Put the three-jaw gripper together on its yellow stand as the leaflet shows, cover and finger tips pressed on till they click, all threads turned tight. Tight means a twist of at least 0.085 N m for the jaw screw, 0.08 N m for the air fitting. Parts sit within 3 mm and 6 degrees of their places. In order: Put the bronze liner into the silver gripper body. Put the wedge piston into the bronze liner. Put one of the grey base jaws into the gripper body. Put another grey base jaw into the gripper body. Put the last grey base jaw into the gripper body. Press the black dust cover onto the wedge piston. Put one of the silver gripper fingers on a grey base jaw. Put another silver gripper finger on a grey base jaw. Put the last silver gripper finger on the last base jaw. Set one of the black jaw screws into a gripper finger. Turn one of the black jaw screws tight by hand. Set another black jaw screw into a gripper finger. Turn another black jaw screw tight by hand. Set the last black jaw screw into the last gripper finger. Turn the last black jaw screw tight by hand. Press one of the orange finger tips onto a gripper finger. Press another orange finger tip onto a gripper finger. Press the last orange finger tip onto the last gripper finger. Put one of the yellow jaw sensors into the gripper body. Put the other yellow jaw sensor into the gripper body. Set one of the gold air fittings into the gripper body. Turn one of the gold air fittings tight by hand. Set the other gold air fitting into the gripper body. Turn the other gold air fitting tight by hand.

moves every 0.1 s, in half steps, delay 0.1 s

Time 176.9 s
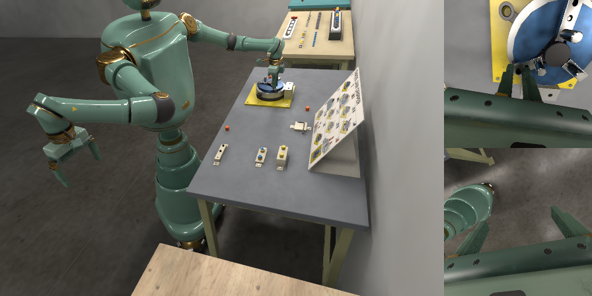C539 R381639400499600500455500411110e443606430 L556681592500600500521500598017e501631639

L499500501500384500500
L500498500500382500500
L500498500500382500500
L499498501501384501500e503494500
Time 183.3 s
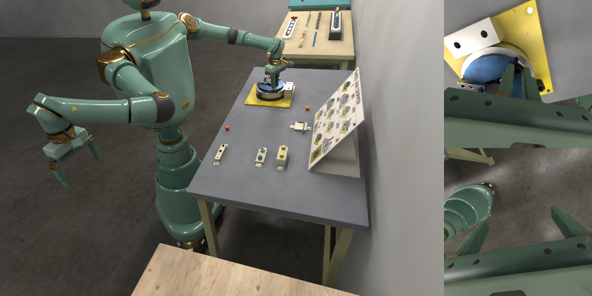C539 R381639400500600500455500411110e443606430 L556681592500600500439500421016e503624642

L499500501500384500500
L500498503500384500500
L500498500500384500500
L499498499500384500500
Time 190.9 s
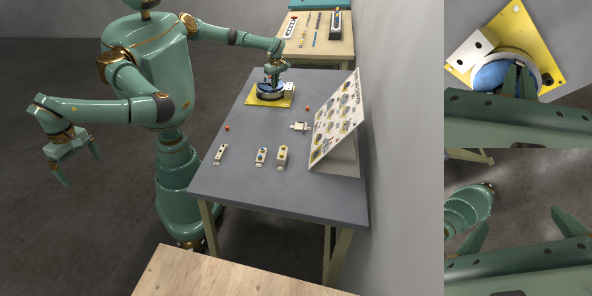C539 R381639400500600500455500411110e443606430 L556681592500600500401499483009e503626641

L500500503501616499500
L500500503501618499500
L500500500500618500500
L500500500500616500500e495514493
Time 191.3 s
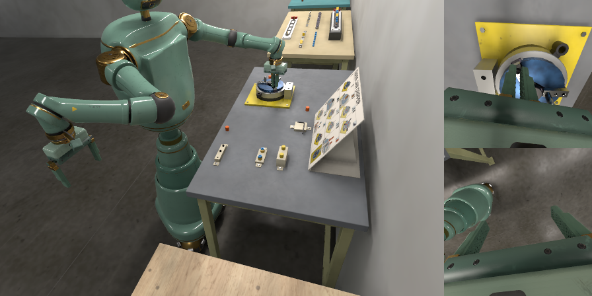C539 R381639400500600500455500411110e443606430 L556681592500600500426500567009e502627641

L501500501500616500500
L501500501500616500500
L500500500499616499500
L501500499499618499500e496514496
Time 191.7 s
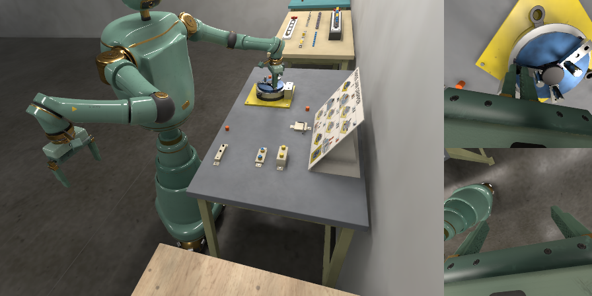C539 R381639400500600500455500411110e443606431 L556681592500600500505500600009e501630640

L501498499500618500500
L501498499500616500500
L500498500500600500510
L500498500500518500507
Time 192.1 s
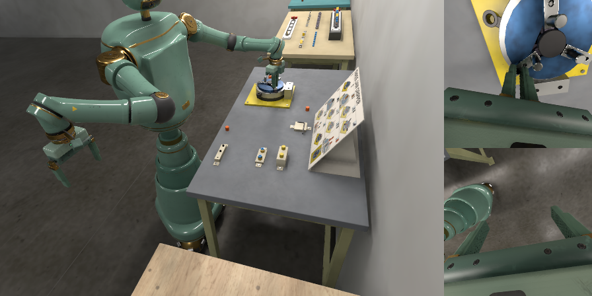C539 R381639400500600500455500411110e443606430 L556681592500600500579499562017e501632639

L500500500500430500500e500498500
L500500503500390500500
L499500501500382500500
L500498500500382500500
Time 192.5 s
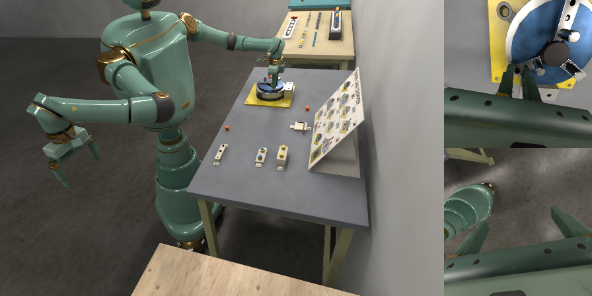C539 R381639400500600500455500411110e443606430 L556681592500600500532500595016e501631639

L499500499500384500500
L499500501500384500500
L499498501500382500500e502494504
L500498500500382500500
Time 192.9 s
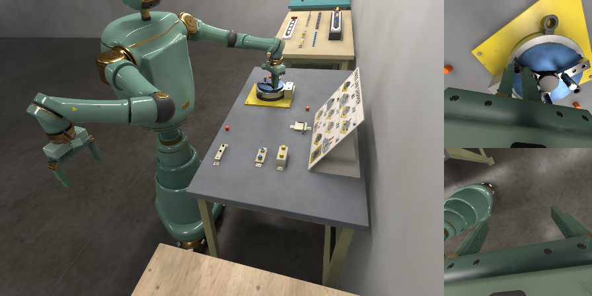C539 R381639400500600500455500411110e443606430 L556681592500600500437500577016e502628640

L499500499500384500500
L499498499500384500500
L500498500500382500500
L500500500500382500500
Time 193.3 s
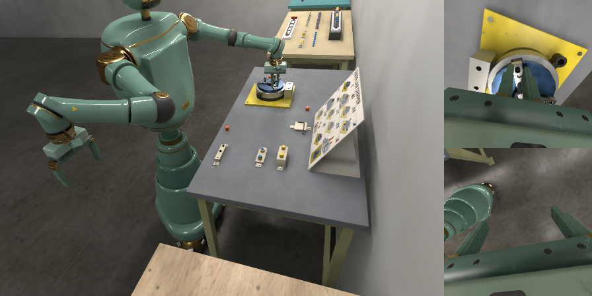C539 R381639400500600500455500411110e443606430 L556680592500600500400500499016e503626641

L499500501501384501500
L500498500500384500500
L500498500500382500500
L499500501500382500500e500498500
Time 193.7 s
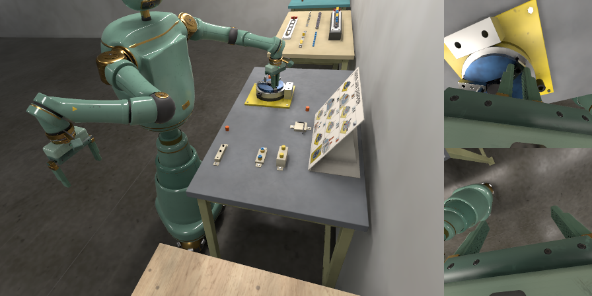C539 R381639400500600500455500411110e443606430 L556681592500600500439500421016e504623642

L499500501500382500500
L500500500500384500500
L500498500500384500500
L500498500500384500500
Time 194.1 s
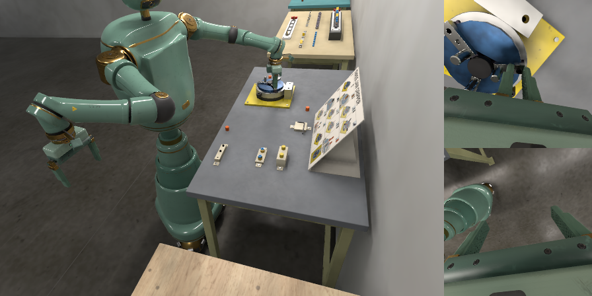C539 R381639400500600500455500411110e443606430 L556681592500600500523500403016e504622642

L500498500500382500500
L499500501500382500500
L497500500500392500500
L499498499500434500500
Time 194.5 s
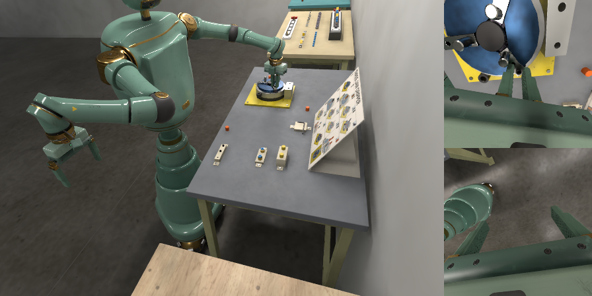C539 R381639400500600500455500411110e443606430 L556681592500600500585500447016e504621642

L500498500500476500500
hold
hold
L499500501500552500484
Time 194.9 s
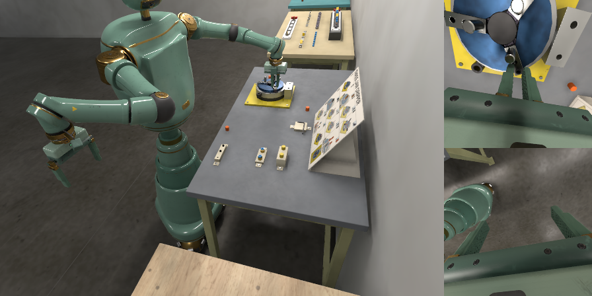C539 R381639400500600500455500411110e443606430 L556681592500600500594500465016e505620643

L499500501500600500500
L499500499500616500500
L499500499500618500500
L497500500499618501500e497514497
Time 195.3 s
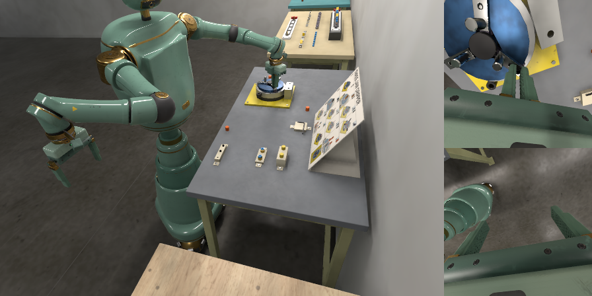C539 R381639400499600500455500411110e443606430 L557681592500600500548500412009e504621642

L497500500499618501500
L497500500500618500500
L499500501500616500500
L499500501500616500500
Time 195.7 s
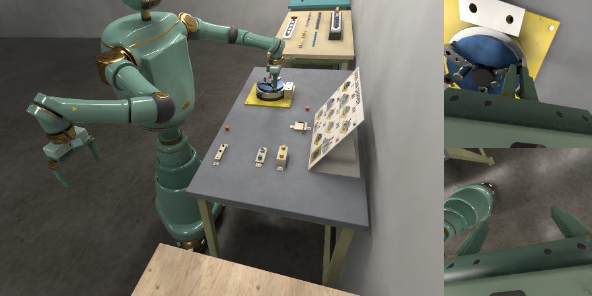C539 R381639400499600500455500411110e443606430 L557681592500600500461500408009e504623642

L499498501500616500500
L499498501500618500500
L499500501500618500500
L499500501500616500500e495516493
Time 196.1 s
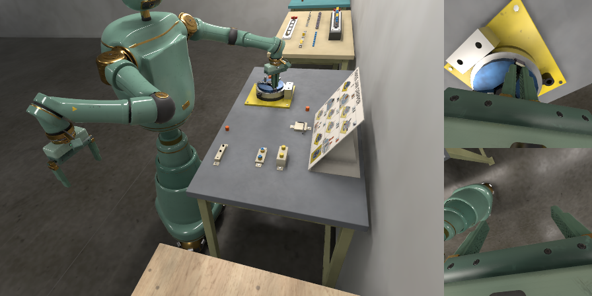C539 R381639400500600500455500411110e443606430 L556681592500600500404500473009e503625642

L500498500500616500500
L500498500500618500500
L501498501500618500500
L500498500500616500500
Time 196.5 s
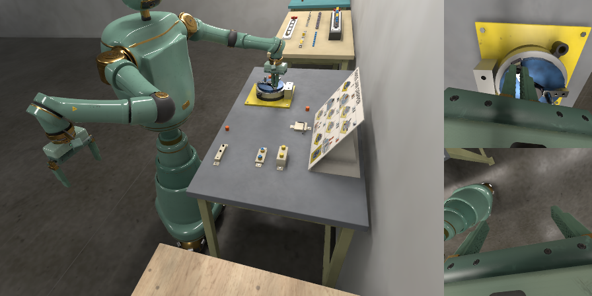C539 R381639400500600500455500411110e443606430 L556681592499600500426499567009e502628640

L500500500499616499500
L500498500499616499500
L500498500500618500500e496514496
L500498500500618500500
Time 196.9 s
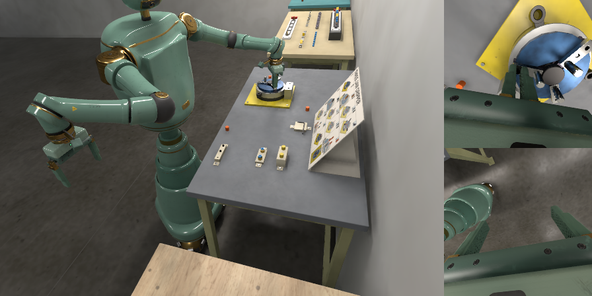C539 R381639400500600500455500411110e443606430 L556681592500600500506500600009e502630640

L500498500500618500500
L500498500499616499500
L500498500499600499510
L500498500500518500508e498506496
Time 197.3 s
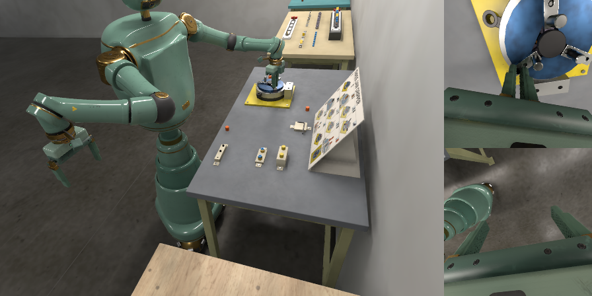C539 R381639400500600500455500411110e443606430 L556681592500600500573500568014e501632639

L500500500501430501500
L500500500500390500500
L499500501501382499500
L499500501500382500500
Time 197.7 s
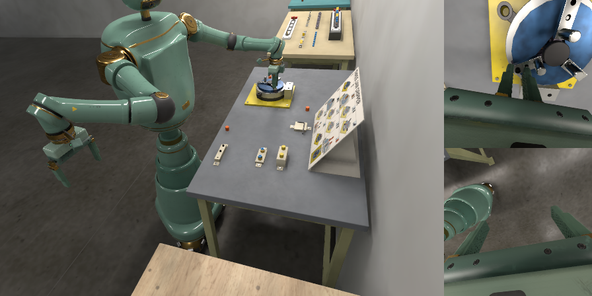C539 R381639400500600500455500411110e443606430 L556681592500600500532500595017e501631639

L500498500500382500500
L500498500500382500500
L499500501500382500500e501496501
L497498500500384500500
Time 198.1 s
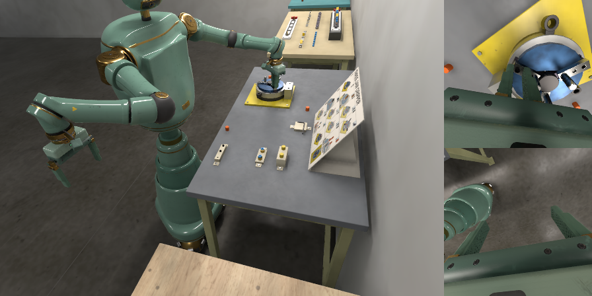C539 R381639400500600500455500411110e443606430 L556681592500600500436500577017e502628640

L499498499500384500500
L500498500500384500500
L499500501500400500484
L500500500500482500500
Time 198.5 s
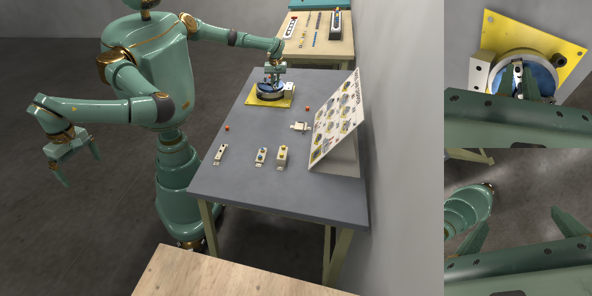C539 R381639400500600500455500411110e443606430 L556681592500600500400500504009e503626641

L500500500500570500500
L500500500500610500500
L500500500500618500500e497514494
L499500501500618500500
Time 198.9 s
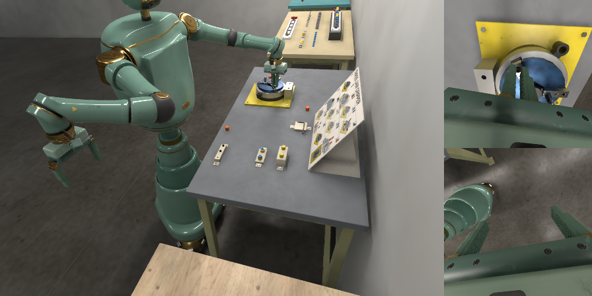C539 R381639400500600500455500411110e443606430 L556681592500600500426500567009e502628641

L499500501500616500500
L499500501500618500500
L499498501500490500500
hold
